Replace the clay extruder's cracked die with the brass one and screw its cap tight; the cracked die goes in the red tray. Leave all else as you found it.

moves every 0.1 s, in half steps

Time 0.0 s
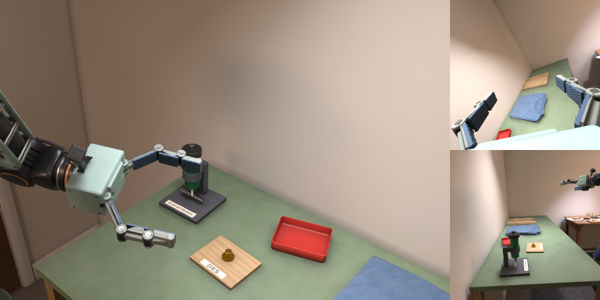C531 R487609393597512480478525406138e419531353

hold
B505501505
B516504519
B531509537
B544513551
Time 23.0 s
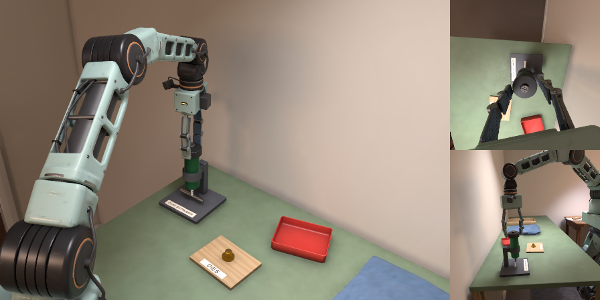C531 R481663527500600500544500590067e451572448

R500500500502604499500
R500500500502604499500
R500500500500604500500
R500500500500606500500
R500500500499606498500
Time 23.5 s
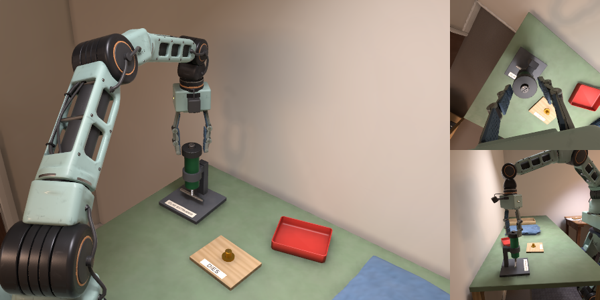C531 R481663527500600500599500511067e446573449

R500500500499596498500
R500500500502560499500
R500500500500520500500
hold
R500502500500500500479
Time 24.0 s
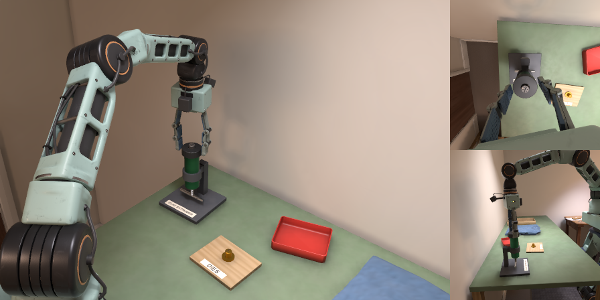C531 R481663528500600500594500465067e444575450

hold
hold
hold
hold
hold
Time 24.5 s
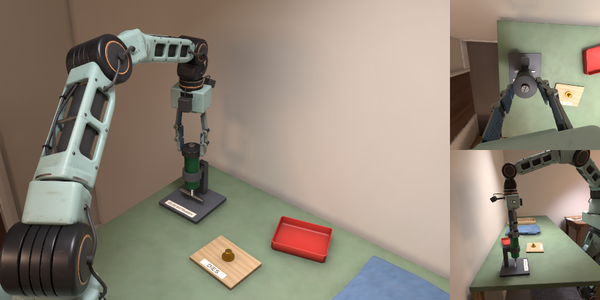C531 R481663527500600500593500465057e444574450

R500500500500492500500
R500500500500454500500
R500500500500416500500
R500500500500400500500
R500500500498396501500
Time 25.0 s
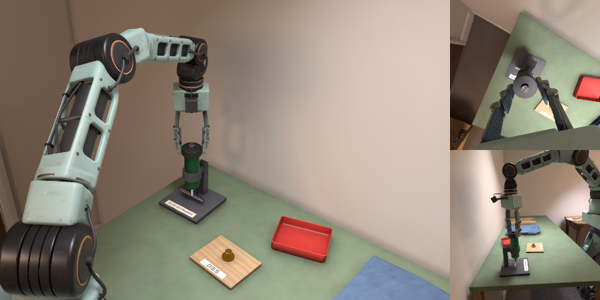C531 R481663527500600500599500517056e446573449

R500500500498394501500
R500500500498394501500
R500500500499394503500
R500500500499394503500
R500500500498396501500
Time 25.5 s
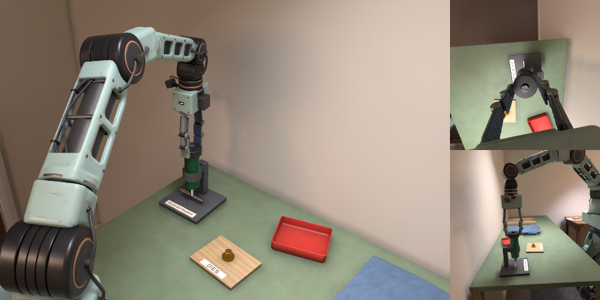C531 R481663527501600501537499593056e451571447

R500500500497396502500
R500500500497394502500
R500500500497394502500
R500500500497394499500
R500500500497396499500
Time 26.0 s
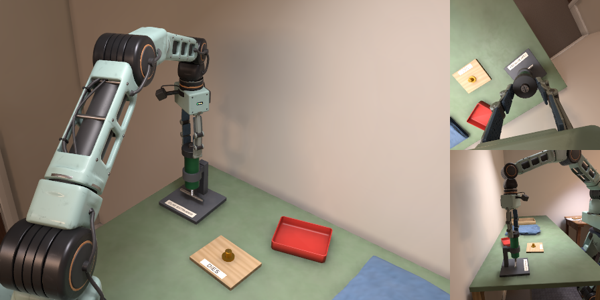C531 R481663527500600501441499581056e457570445

R500502500497396499500
R500502500497396499500
R500502500497394499500
R500502500499394498500
R500502500500396500500
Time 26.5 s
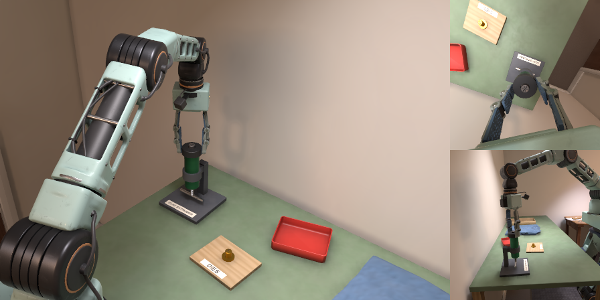C531 R481663527500600500400500493056e463571444

R500502500500396500500
R500502500500394500500
R500500500498396501500
R500500500498394501500
R500500500498394501500
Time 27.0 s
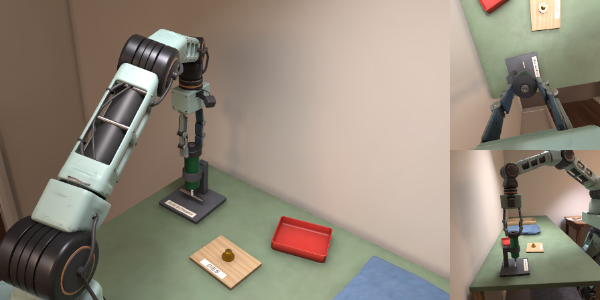C531 R481662527500600500443501418056e468572443

R500500500498394501500
R500498500498394501500
R500498500498396501500
R501498502496396501500
R501498502497394499500
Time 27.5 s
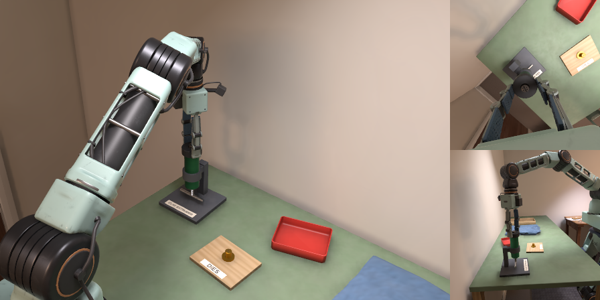C531 R481662527500600501549501413056e473574441

R500498500497396499500
R500496500497394499500
R500498500497402499500
R500500500500440500500
R500500500501480502500
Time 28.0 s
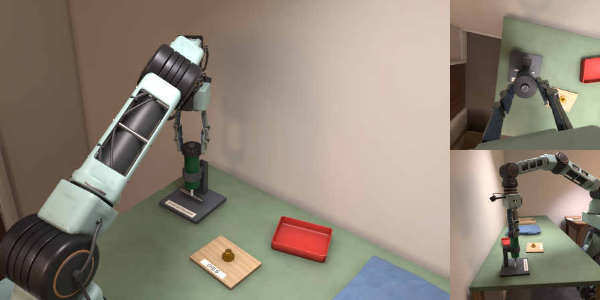C531 R481662527501600500598499481056e477576441

hold
hold
hold
hold
R500490500500502500500
R500476500500506500500
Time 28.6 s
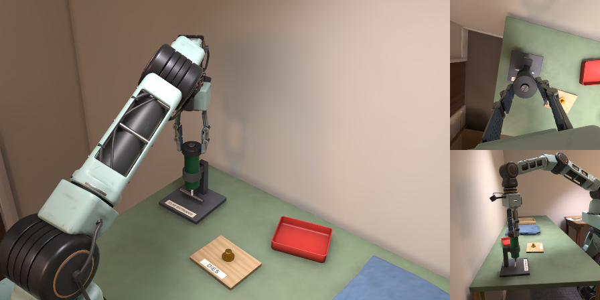C531 R481662527500600500598500482056e477576441

R499456498500512500500
R494446492500516500500
R482448466500516500500
R470462436500514500500
R462478417500510500500
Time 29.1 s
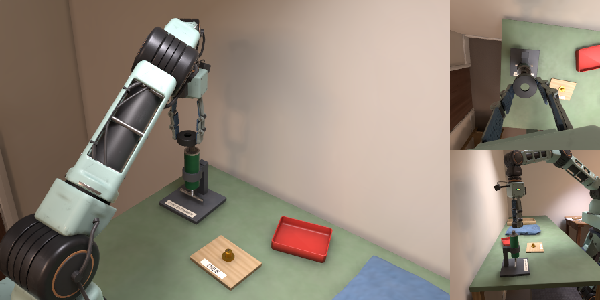C531 R479650522500600501595500470056e475565433

R457494409498506501500
R454506408
R455516410498502501500
R458532415498504501500
R464550423
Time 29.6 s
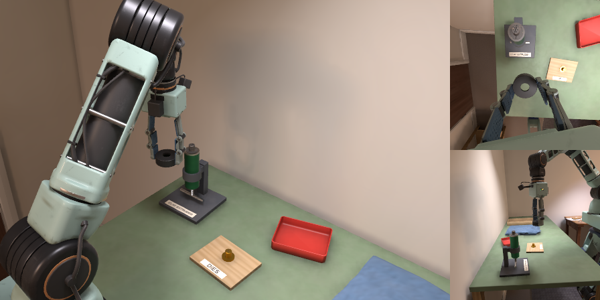C531 R465652495501600501594500465056e471547414

R471568438498502501500
R476582453498504501500
R485594469498504501500
R491598482500504500500
R496600491500504500500
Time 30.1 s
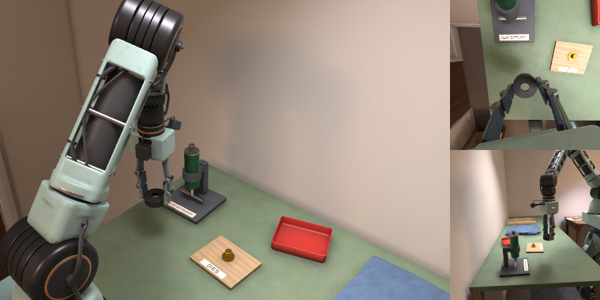C531 R460676484500600500592500461056e472550417

R498598497500504500500
R500592500
R500582500502502499500
R500568500502504499500
R500558500
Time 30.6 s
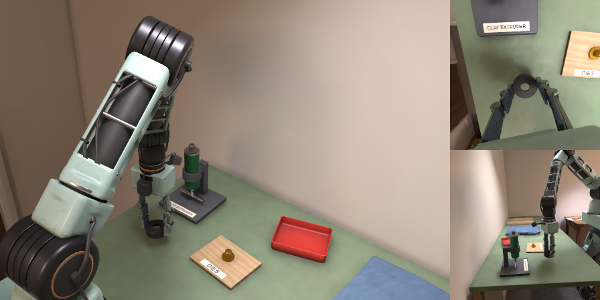C531 R459700483500600500591500458056e474562431

R500544500
R500532500
R501520502
R500514500500502500515
R500506500
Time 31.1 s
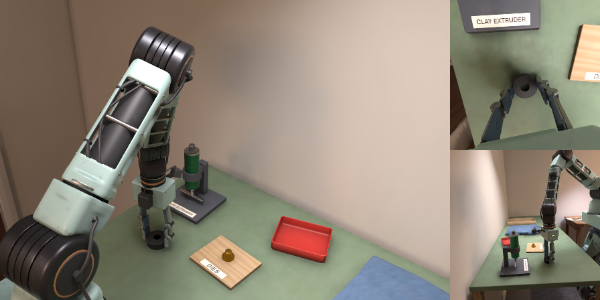C531 R459709483500600500591500457058e474567435

hold
hold
hold
hold
R501478502506500498500
R501452502511502498500
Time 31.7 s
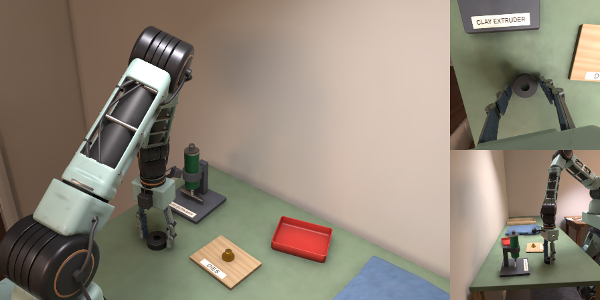C531 R459707484500600502590500457072e473565434

R500426500515504497500
R501410502518504495500
R502398503520504494500
R501392504520506494500
R501394504520506494500
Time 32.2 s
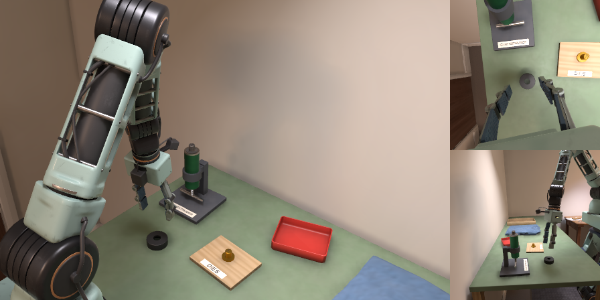C531 R460685484505598517589503454072e465546415

R502394506521506491500
R505394511522506490500
R509398521524506489496
R516410535526508485500
R524426551528508481491
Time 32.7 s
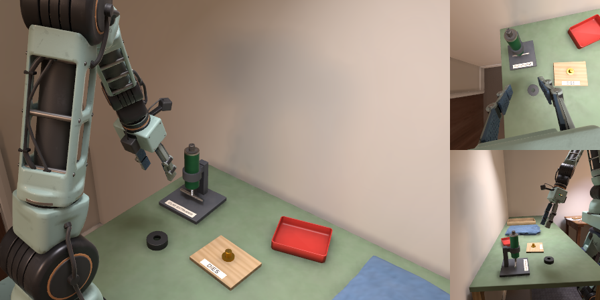C531 R461656488516591538587506450068e450533394

R529450565530508480500
R534472573530510480494
R535492578527510480500e483516557
R535504582524508479496e485524572
R530506578522508478500
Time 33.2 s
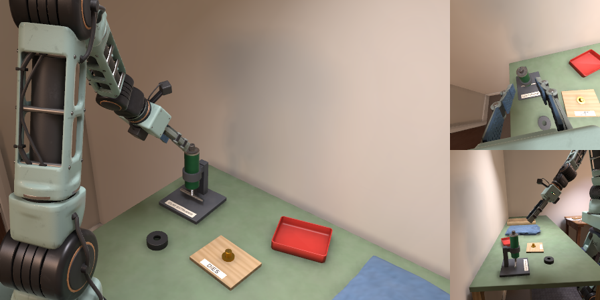C531 R471647508537572558583503444053e445536404

R531508568520508480500
R523506552516506485500
R513506534511504491500
R509504521507502493500
R506502513504500495497
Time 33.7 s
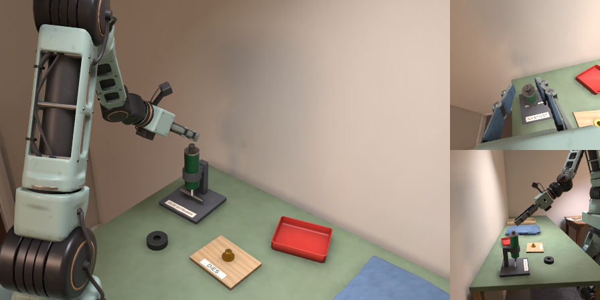C531 R476649521548560564580500440053e446542417

R504502507
R502500503502500499500
hold
hold
R505516504500500500495
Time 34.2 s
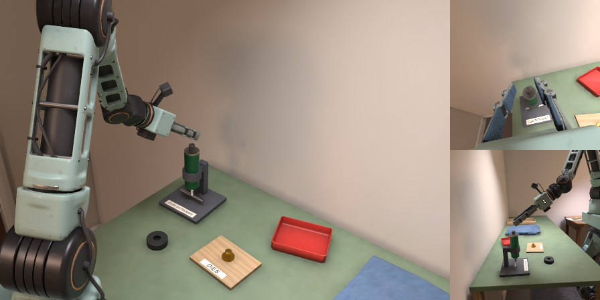C531 R477649522549558565580500440050e446543418

R509530511500500500488
R512540514
R510538512500500500497
R506530508
R504520507
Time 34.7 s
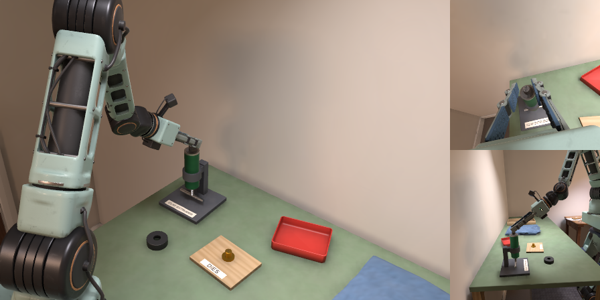C531 R479658525549559564580500439035e448548425

R503514505
R502508503
R501504502
hold
hold
R500500500500500500465
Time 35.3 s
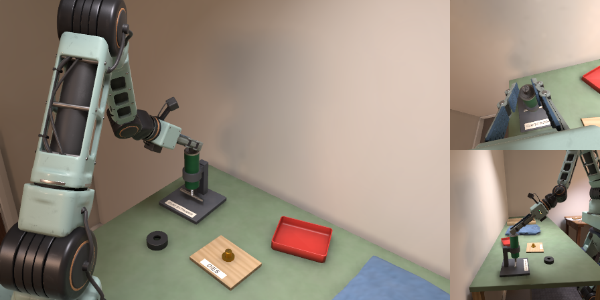C531 R480660526549558565580500439035e449549427

hold
hold
hold
hold
hold
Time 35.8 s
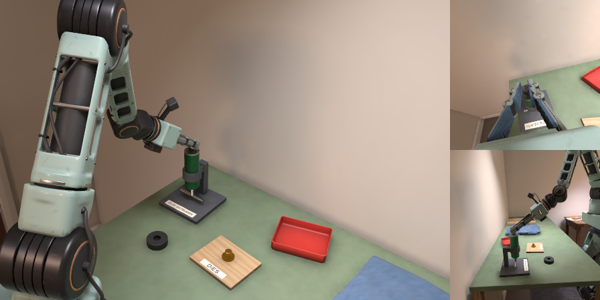C531 R480660526549558565580500439017e449549427

hold
hold
R500484500
R503466498
R524456486500506500500
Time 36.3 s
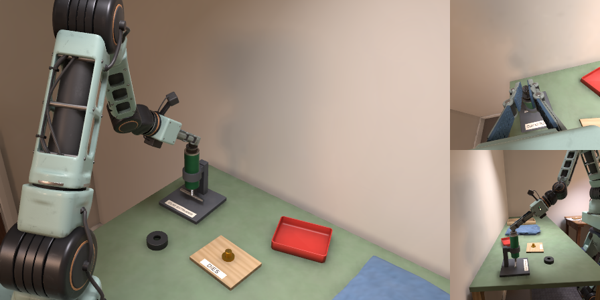C531 R481655525549558564579500439016e449547425

R552458473500510500500
R576470462500514500500
R590486455500518500500
R593504453502520499500
R594512454501520497500
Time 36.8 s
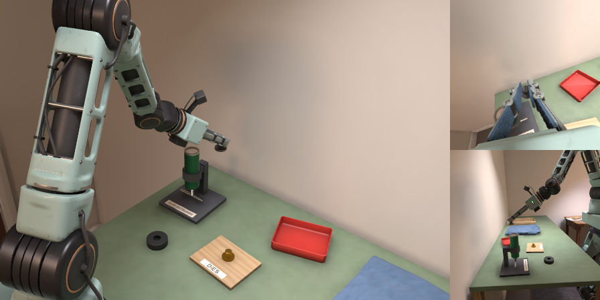C531 R503651514559558556569500428016e452544418

R596522453499520498500
R593528453500518500500
R589534453502518499500
R589540453500518500500
R585544458500516500500
